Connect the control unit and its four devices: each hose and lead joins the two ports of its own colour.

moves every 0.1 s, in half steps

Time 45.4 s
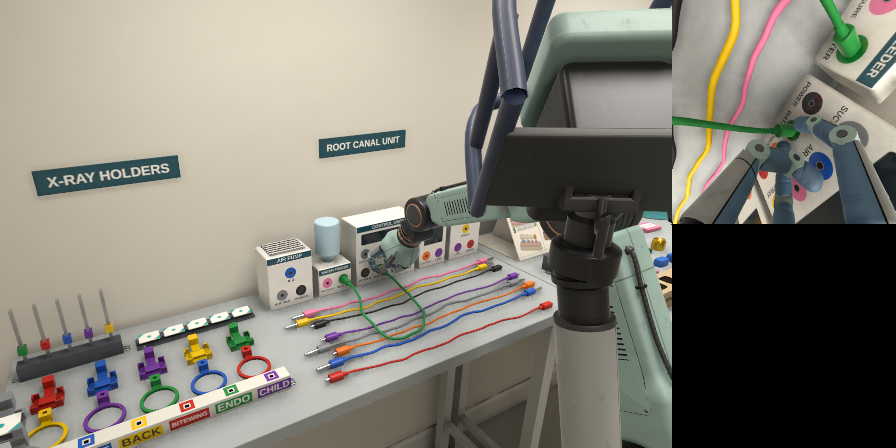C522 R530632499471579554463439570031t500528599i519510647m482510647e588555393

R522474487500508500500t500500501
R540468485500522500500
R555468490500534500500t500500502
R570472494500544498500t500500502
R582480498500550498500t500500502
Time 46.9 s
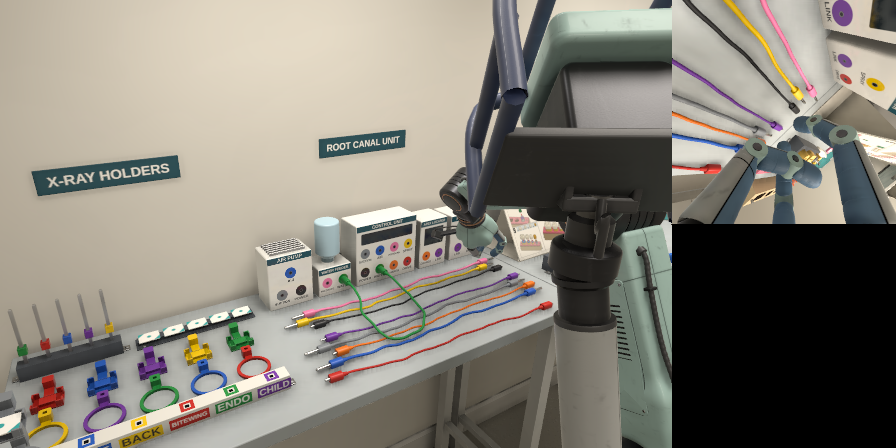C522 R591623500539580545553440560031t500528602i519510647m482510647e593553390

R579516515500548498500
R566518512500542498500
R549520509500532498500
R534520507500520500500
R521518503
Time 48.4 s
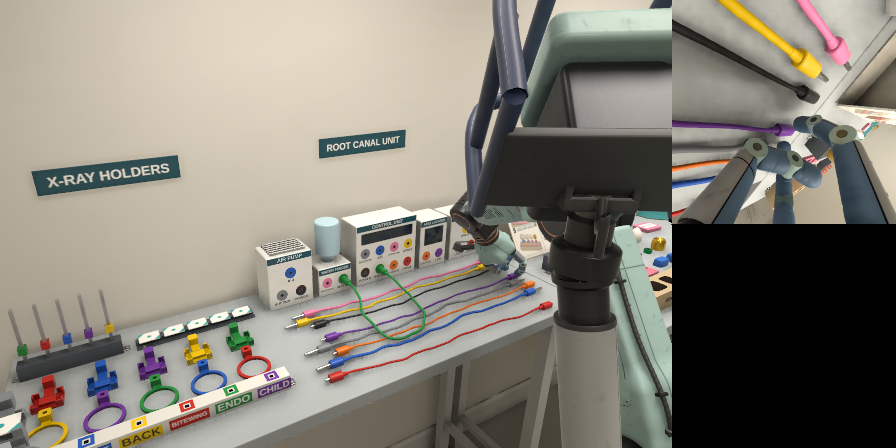C522 R610639504552580530569440540031t500528602i519510647m482510647e592560404

R500520500
R500510500
hold
R500502500
hold
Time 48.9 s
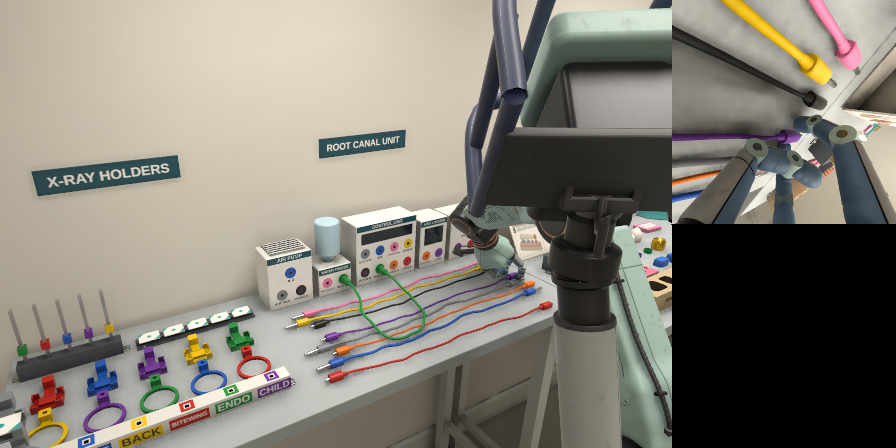C522 R610641504552580530569440540031t500528602i519510647m482510647e592560405

hold
hold
Ri485492495m514492496
Ri483491493m516491494
Ri483491492m516491493
Ri482492490m519492490
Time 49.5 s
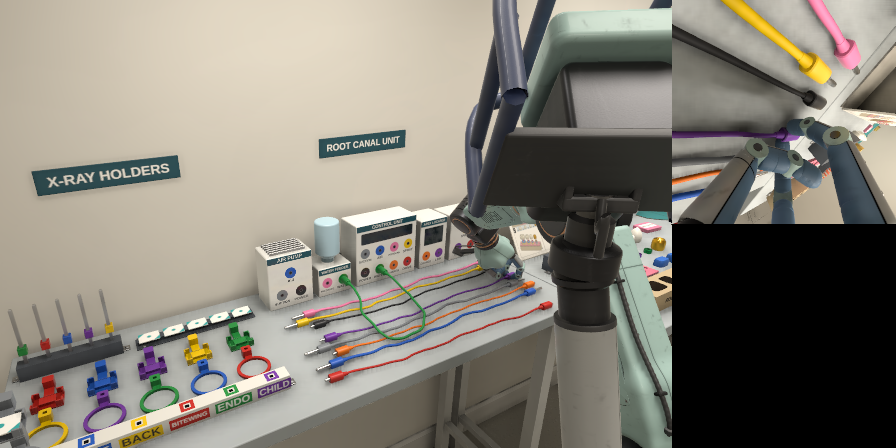C522 R610641504552580530569440539021t500528602i513505645m487505646e592560405

Ri481493490
hold
Ri481495490
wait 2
R500492498
R500480498
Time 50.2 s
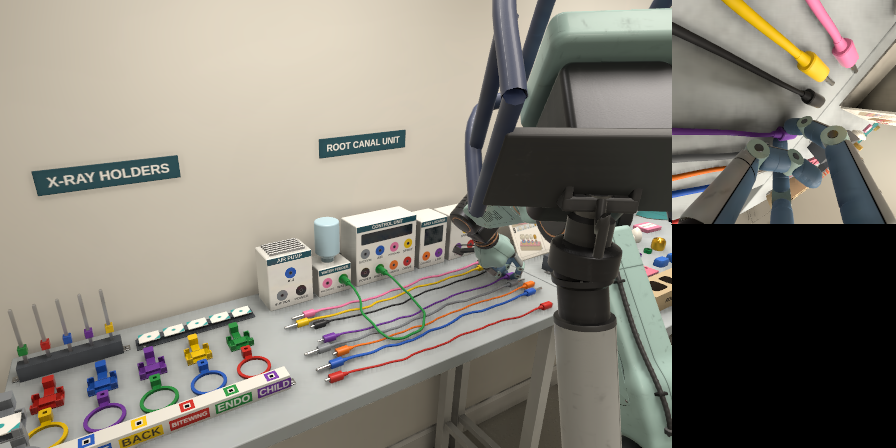C522 R610640504552580530569440540020t500528602i512501645m487502645e592560404

R503460495500498500500
R506444492500492500500
R510430488500480500500
R511422485500466500500
R513426483498454500500
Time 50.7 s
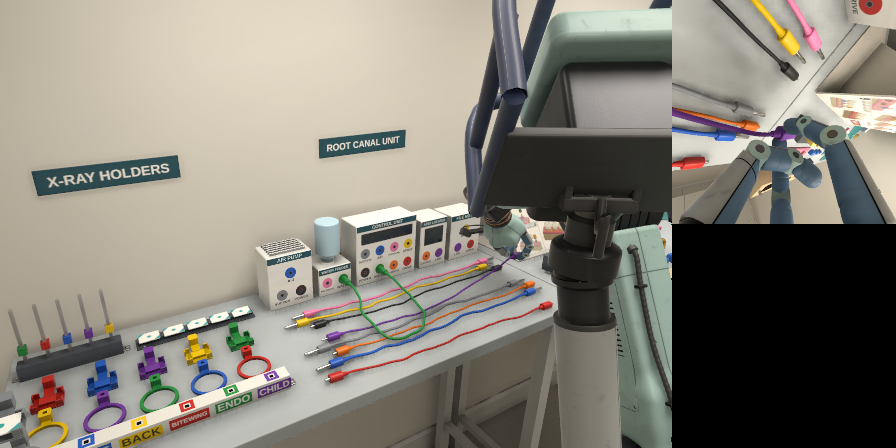C522 R611623501545580540560440552019t500528602i512501645m487501645e595554394

R511430485498446500500
R506442490498444500500
R503454493498442500500
R498466500498440500500
R495476505498440500500
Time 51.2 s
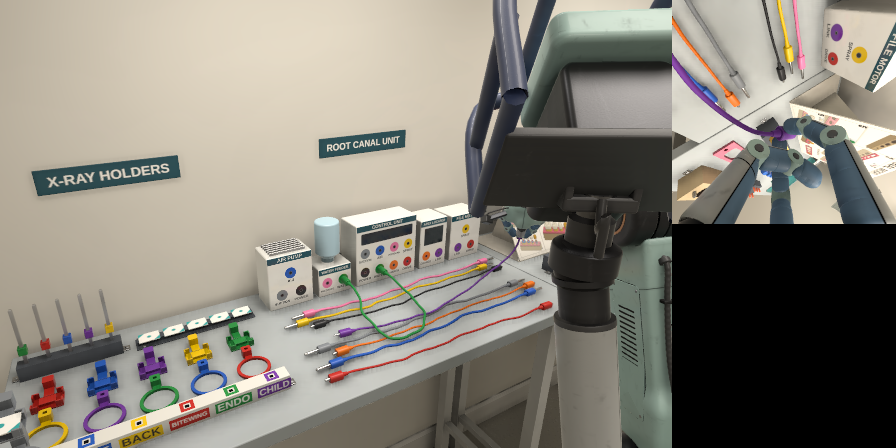C522 R612609500519580557525440576019t500528602i512501645m487501645e597549378

R489490513498440500500
R484498520500438500500
R477508528500440500500
R471520535498440500500
R463534545498442500500
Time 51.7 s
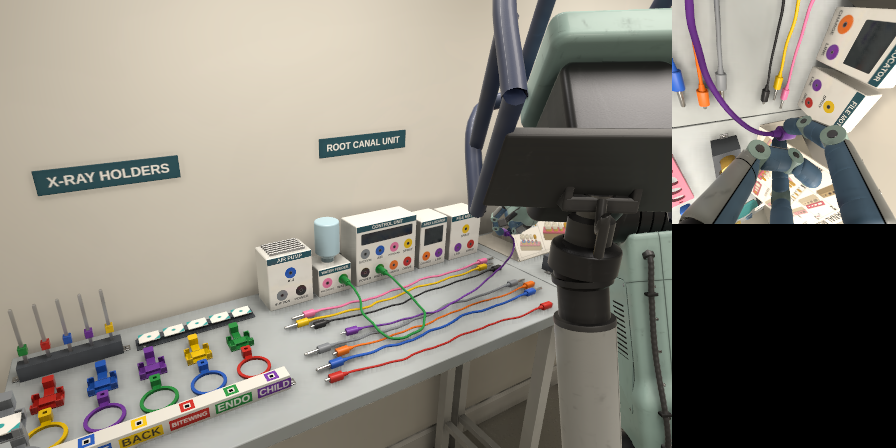C522 R605611507487581557481441579019t500528602i512501645m487501645e599550384

R458544550500446500500
R458550552500462502500
R460550550500476502500
R468542540
R476532530
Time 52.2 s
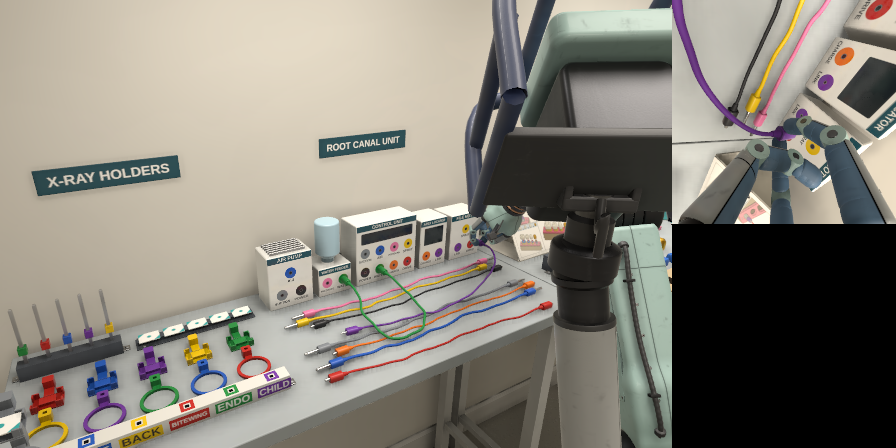C522 R595623520472581552463441572019t500528602i512501645m487501645e601557401

R486520520
R492512512
R495506507
hold
hold
hold
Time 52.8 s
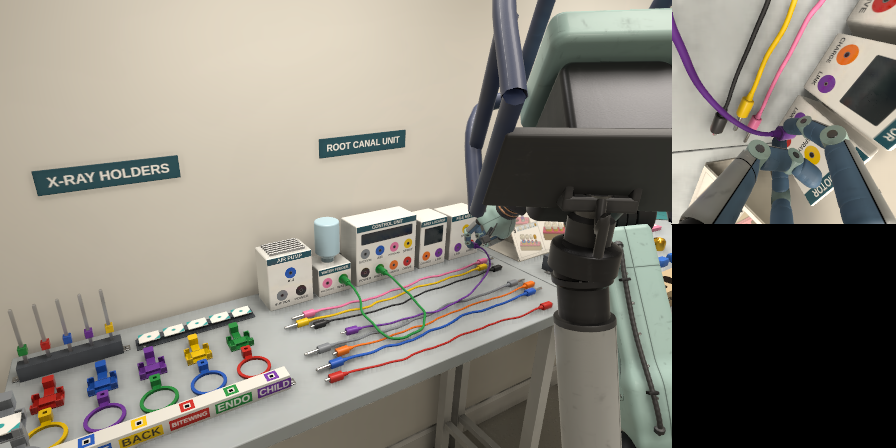C522 R593626523472581552463441572019t500528602i512501645m487501645e601559405

R495514507504498501500
R489528515507496503500
R488532519509494504500
R489528517509496504500
R493518514505498503500
